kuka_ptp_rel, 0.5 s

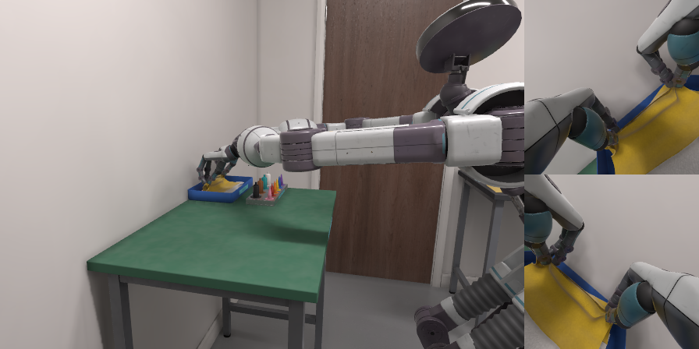R joints 111 52 -83 71 65 -29 19, 1013 -418 79, 37 1 -93, 91 18 37, 0, tips 19 45 154, 27 57 153, 6 61 155. L joints 115 -3 -91 54 -149 54 -113, 1010 -237 76, 37 0 -93, -91 17 -37, 0, tips 22 -50 154, 32 -66 156, 6 -63 154. Torso joints 373. Base. Camera 428 1098 413, 24 -95 -21, -97 -25 0

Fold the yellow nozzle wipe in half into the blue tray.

R: PTP_REL {A1 2.99, A2 0.40, A3 0.77, A4 0.84, A5 4.00, A6 -7.14, A7 -2.76}
L: PTP_REL {A1 2.48, A2 0.25, A3 2.00, A4 0.83, A5 6.68, A6 3.32, A7 -4.48}
L: GRIP(0.4)
